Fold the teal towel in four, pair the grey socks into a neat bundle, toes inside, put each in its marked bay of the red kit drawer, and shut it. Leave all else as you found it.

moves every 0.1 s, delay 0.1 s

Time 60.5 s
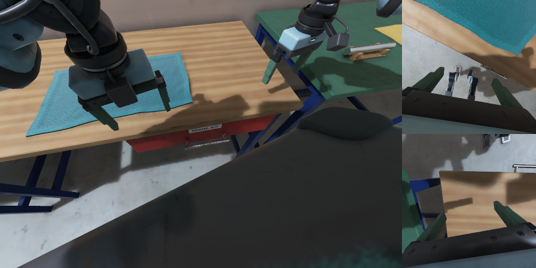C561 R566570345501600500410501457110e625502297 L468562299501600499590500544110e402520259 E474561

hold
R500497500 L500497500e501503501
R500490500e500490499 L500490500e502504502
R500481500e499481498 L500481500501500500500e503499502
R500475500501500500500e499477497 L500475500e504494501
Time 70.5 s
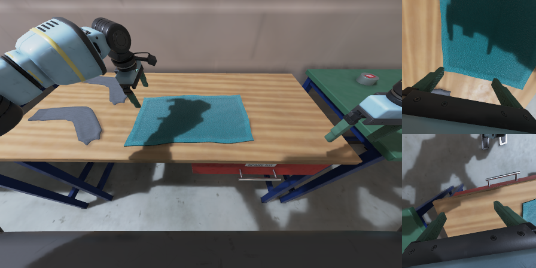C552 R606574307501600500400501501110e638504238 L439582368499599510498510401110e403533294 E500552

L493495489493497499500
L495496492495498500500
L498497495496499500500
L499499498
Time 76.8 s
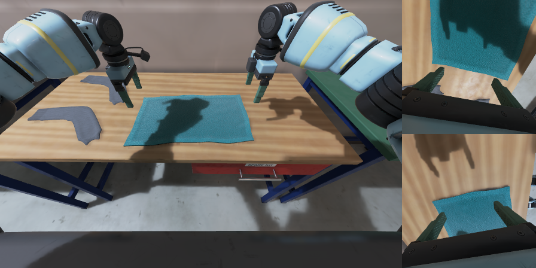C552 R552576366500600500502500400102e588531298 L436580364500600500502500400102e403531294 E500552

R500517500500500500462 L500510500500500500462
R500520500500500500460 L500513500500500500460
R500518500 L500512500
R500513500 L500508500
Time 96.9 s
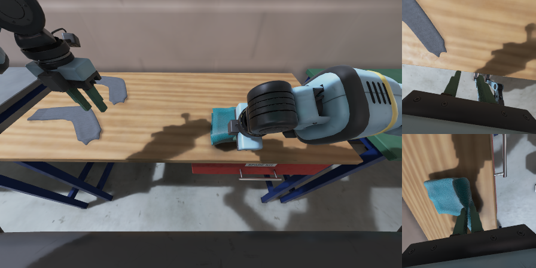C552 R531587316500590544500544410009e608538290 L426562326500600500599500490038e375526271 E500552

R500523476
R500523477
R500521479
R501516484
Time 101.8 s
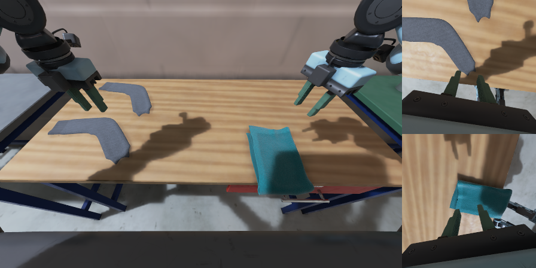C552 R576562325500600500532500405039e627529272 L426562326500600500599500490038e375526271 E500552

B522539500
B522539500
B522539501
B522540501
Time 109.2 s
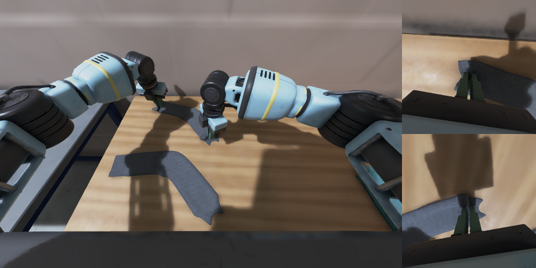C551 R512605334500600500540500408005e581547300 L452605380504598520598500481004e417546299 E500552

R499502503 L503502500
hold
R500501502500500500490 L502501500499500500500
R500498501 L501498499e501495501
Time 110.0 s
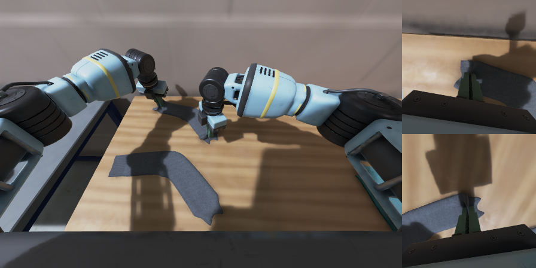C552 R511600334499600500540501408004e580544300 L452600378504598518598500481003e417542299 E500552

R497470496 L497470495497500501500
R497471496 L497471496
R497474497 L497474497498500501500
R498482497e497487501 L497482498498500501500
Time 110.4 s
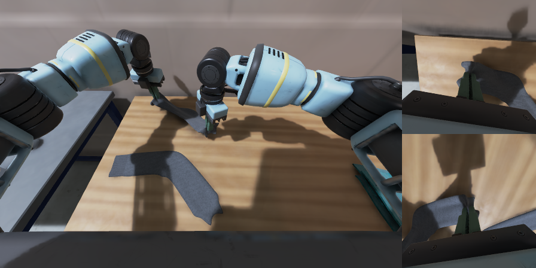C552 R509588332499600500540501408004e579539300 L451588377503599515598500481003e416536299 E500552

R500488499 L499489498
R500495499 L500495499
hold
hold
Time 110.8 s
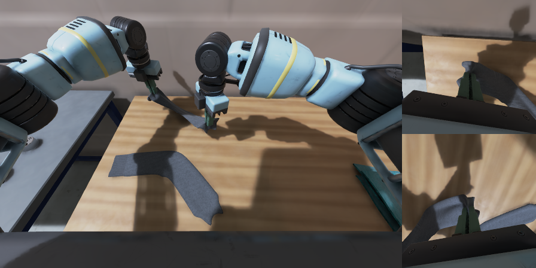C552 R509583331499600500540500409004e579536300 L451583376503599514598500481003e417535299 E500552

hold
hold
R500500496500499499500 L499501494499499500500e493497497
R501501491500498499500 L497501486499498500500
R501501483500496500500 L495501474498496500500
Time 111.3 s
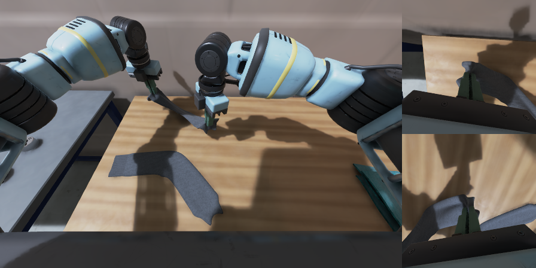C552 R509583330500600500542500409004e580536300 L450583373502599513598500482003e413534298 E500552

R501502475499495500500 L494501463497495500500
R501502470499494500500 L493502456497494500500
R501502469500493500500 L492503453496493500500e464501482
R502502468500493500500 L492503452496493500500e467499481
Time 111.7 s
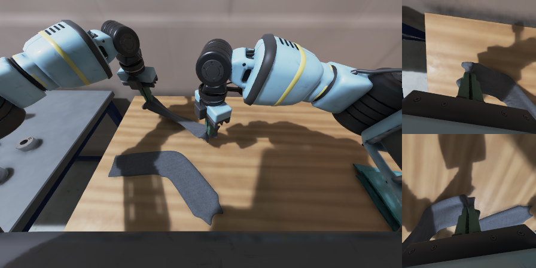C552 R510584320500600500548500412004e584537299 L448584358501599511599500490003e398535291 E500552

R502502468499493500500 L492502452496493500500e470500481
R501502468499493500500 L493502452496493499500e473500481
R501503468499493500500 L492504452495493500500
R501502469500493500500 L492503453496493500500
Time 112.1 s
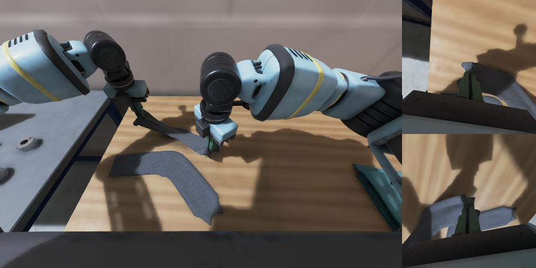C552 R510585306500600500557500418004e587538299 L445585338501600505600499500003e385535283 E500552

R501504470500493500500 L492504454496493500500
R499506472499495500500 L493507460497494500500
R497510475499497500500 L493511467497496500500
R495515477e492505502 L492515474e486503485
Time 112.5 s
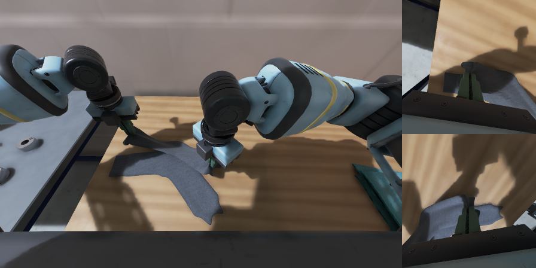C551 R510587293499600500564500423004e586540299 L441588320500600501600500509003e377538275 E500552

R493517480500499500500 L492517479
R492517481 L492517480
R492518481 L492518480
R493518482 L493518483
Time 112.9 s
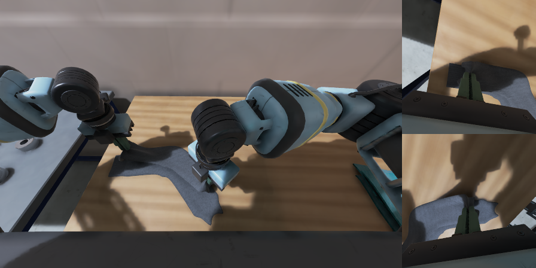C552 R507594284500600500565500424004e582543300 L438595310500600500600500510003e372539268 E500552

R494518484 L494518485
R496517488 L496516489
R497515493 L497515493
R499510497 L498511497
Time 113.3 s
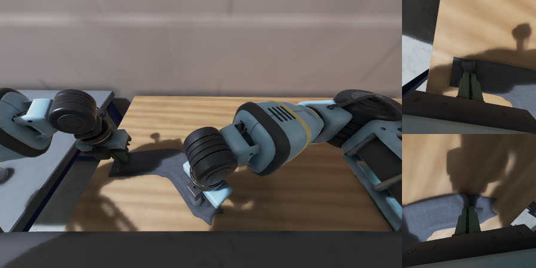C552 R504602278500600500565500424004e578548300 L436602304500600500600500510003e369542265 E500552

R500506499 L500507498
R500504499 L500503499
R501502499 L499503499
R502501498 L497503499
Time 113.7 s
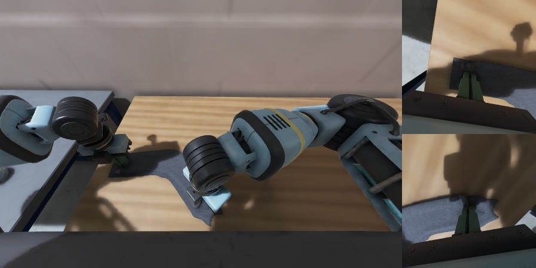C552 R504604278499600500565501424004e578549300 L435604304500600500600500510003e369543264 E500552

R502502497500500499524 L496503499500500500524
R503502496 L495503499
R503501496499500500529 L495502499499500500526
R503502497 L496502499
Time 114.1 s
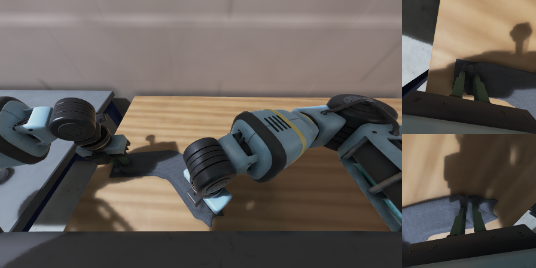C551 R505604276500600500565500424031e579549300 L434604304500600501600500510033e368543263 E500552

R503502498500500500505 L496502500500500500504
R503502498
R502500499 L498501500
R502496499 L498496500
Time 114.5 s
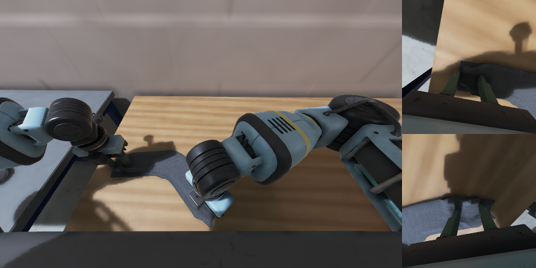C551 R506604275499600500565501424043e579549300 L432604303501600501600499510042e367543262 E500552

R501489500 L498489500
R500477501 L498476501500500501500
R498468502500499500500 L497466501e500485500
R492470508500496500500 L488462501e494483491
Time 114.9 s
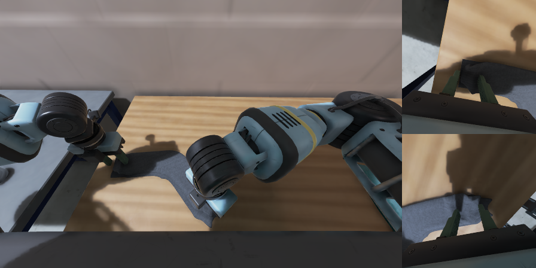C552 R506597275500600500565500424043e579544300 L432597303500600500600500510042e367539261 E500552

R485479515500493499507 L478463501500502500500
R477488521500490499500 L469465502500503500500
R472493527500488500512 L462467503500503501500
R470497529500487500500e478494502 L459468503499504501500
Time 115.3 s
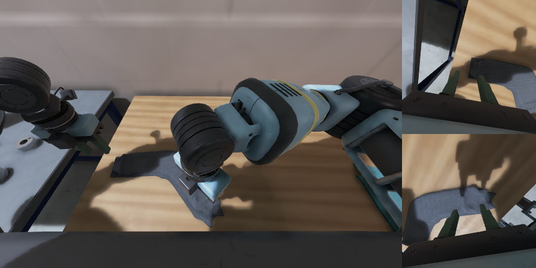C552 R499588282500600500573500432055e572540301 L421581304500600501600500507042e362534252 E500552

R471497529500487500504 L459468503499504501500
R472497528500488501500 L460469503500503500500
R474498525501489501500 L464472503500503500500
R481498519501492500500 L473479502
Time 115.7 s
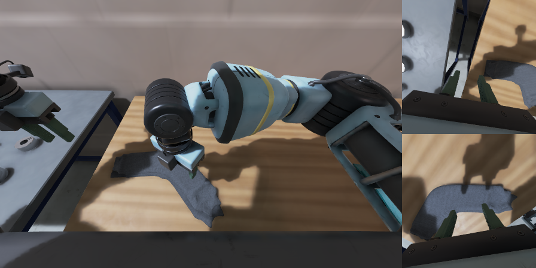C552 R486587295500600499585500447059e562538302 L404567305501600500600499502042e359533245 E500552

R488499512501495500500 L483487502500502501500
L492494501
R499500501500499501500
R500500500
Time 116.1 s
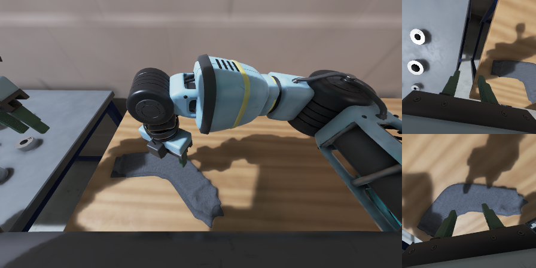C552 R482587299500600500588500453059e559538301 L397562306500600500600500499042e359532243 E500552

R500500500500500500500
R500501500
R500504501
R500509501
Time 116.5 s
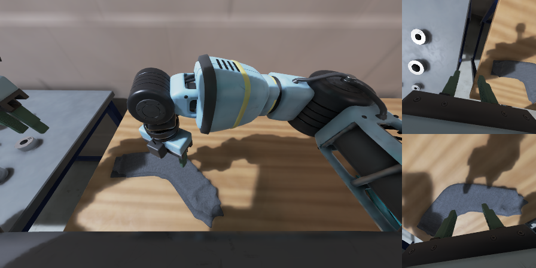C552 R482587299500600500588500453059e559539301 L397562306500600500600500499042e359532244 E500552

R501517501
R501523501
R501525501
R501524500
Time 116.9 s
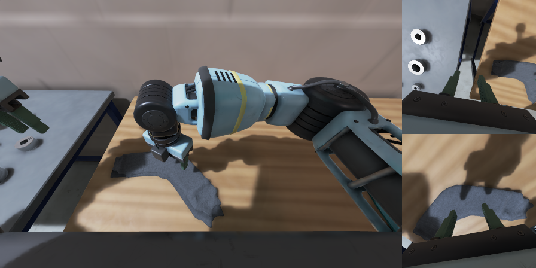C552 R482595300500600500588500453059e559544301 L397562306500600500600500499042e359532243 E500552

R500521500
R500516500e500506499
R500511500e500501500
R500507500e500502500
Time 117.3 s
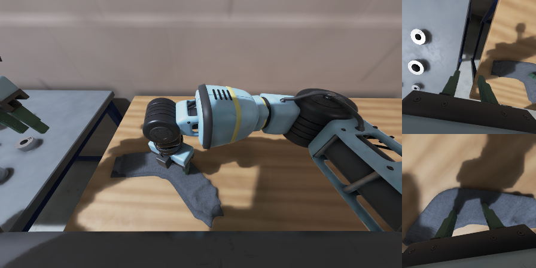C552 R482603300500600500588500453059e559547301 L397562306500600500600500499042e359532244 E500552

hold
hold
R500503500500500500490
R500503500500500500490
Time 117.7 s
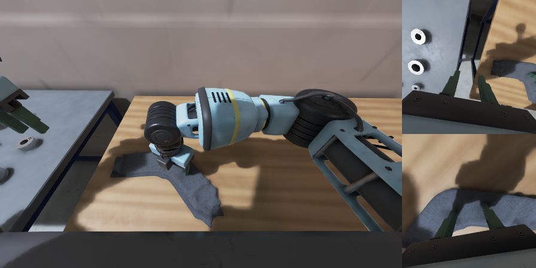C552 R482604300500600500588500453059e559547301 L397562306500600500600500499042e359532244 E500552

R500502500500500500490
R500502500500500500490
R500502500500500500490
R500502500500500500490
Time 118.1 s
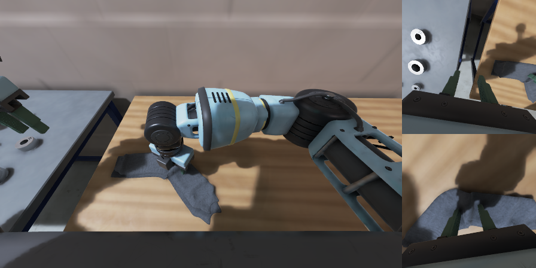C552 R482604300500600500588500453037e559547301 L397562306500600500600500499042e359532244 E500552

R500502500500500500490
R500503500500500500490
R500503500500500500490
R500502500500500500490
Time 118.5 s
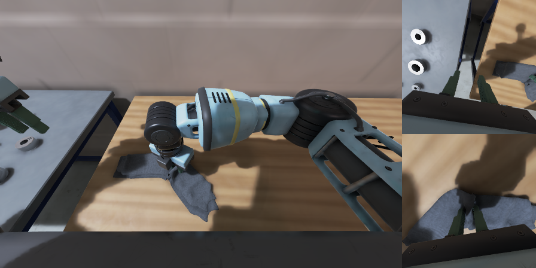C552 R482604300500600500588500453018e559547301 L397562306500600500600500499042e359532244 E500552

R501502500500500500491
R501503500500500500495
R500503500500500500495
hold
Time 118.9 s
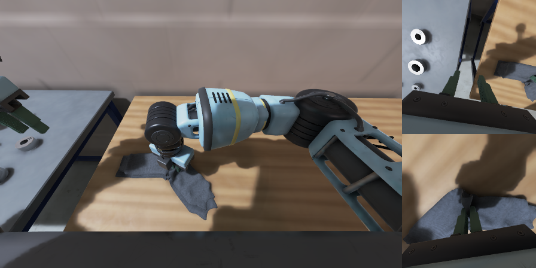C551 R482604300499600500588501453007e559547301 L397562306500600500600500499042e359532244 E500552

R500502501
R499497502
R497490504500500501500
R495479507501500503500
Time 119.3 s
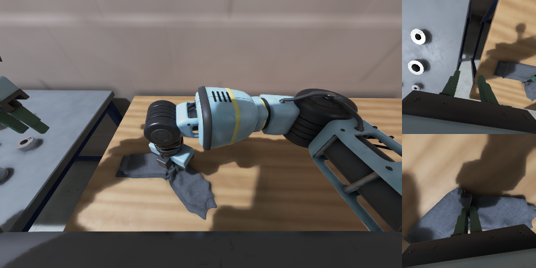C552 R482602301499600500588501453007e559546301 L397562306500600500600500499042e359532243 E500552

R493469510502500504500
R491463511503500505500
R490460512503500505500
R490461512503500505500e498478500
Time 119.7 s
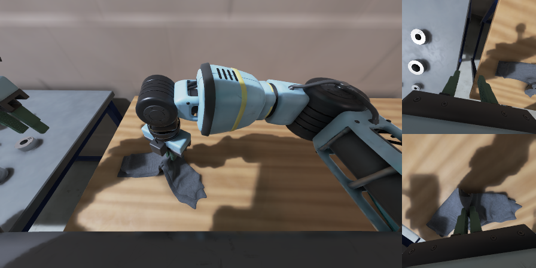C552 R478585306491600505588510454007e559540301 L397562306500600500600500499042e359532244 E500552

R490461513503500505500e498477499
R490461513503500506500
R489461514503500506500
R490464513503501505500
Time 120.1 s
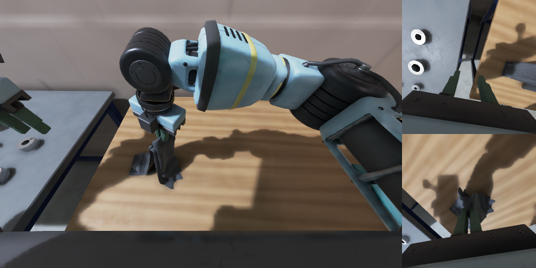C552 R474571311484598508587518454007e558532301 L397563306500600500600500499042e359532244 E500552

R490465513503501505500
R492475509502500504500
R495484506501500503500
R498493503
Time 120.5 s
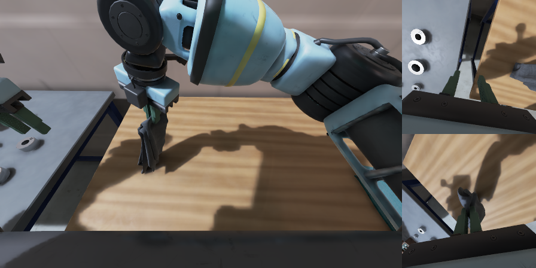C552 R470560315479597511586524454007e556527301 L397563306500600500600500499042e359532244 E500552

R500497501
hold
hold
hold
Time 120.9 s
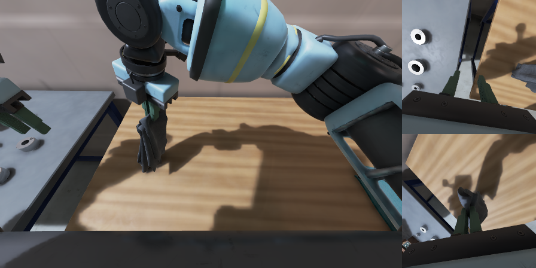C552 R470559315478597511585525454007e556527301 L397563306500600500600500499042e359532244 E500552

R503504499501500501500
R508508497501500502500
R515515495501500503500
R521521494501500503500e531513502
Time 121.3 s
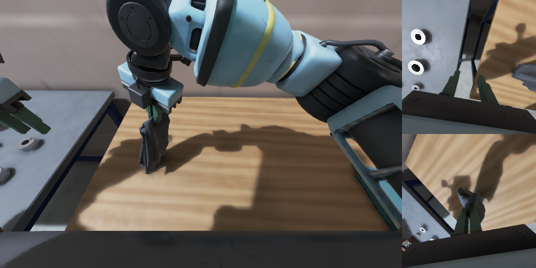C552 R474562314476596513585527455007e561529301 L397563306500600500600500499042e359532244 E500552

R525525492502500504500
R526526492502500504500
R526527491502500505500
R524526491502500505500
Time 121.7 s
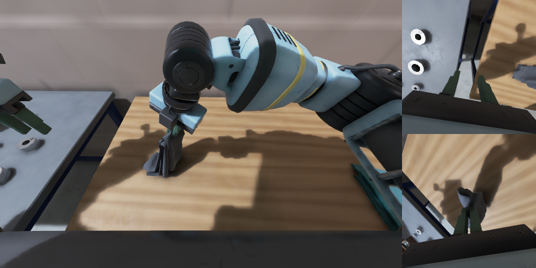C552 R485574311470594516583534456007e577538301 L397563306500600500600500499042e359533243 E500552

R523524490503500505500
R522524489503500506500
R521523489503500507500
R520523489503500506500
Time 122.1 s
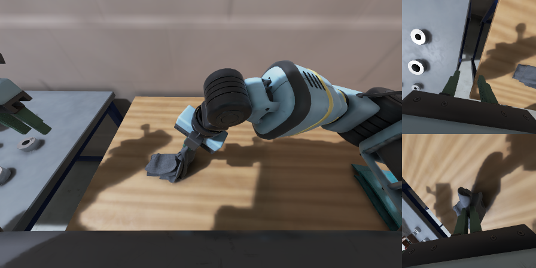C552 R494584306462590520579543457007e591547297 L397563306500600500600500499042e359533244 E500552

R519522490503500506500
R517520491502500505500
R516519492502500504500
R516518492502500504500
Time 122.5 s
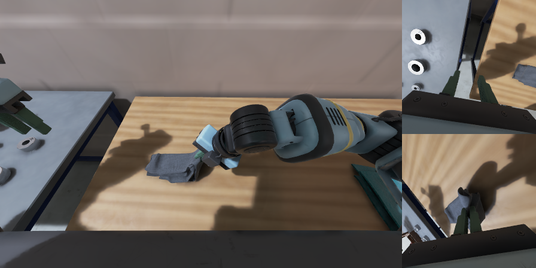C552 R502593302455586524576551459007e603555290 L397563306500600500600500499042e359533243 E500552

R515517493502500504500
R514516493502500504500
R510512495502500503500
R506507497501500502500
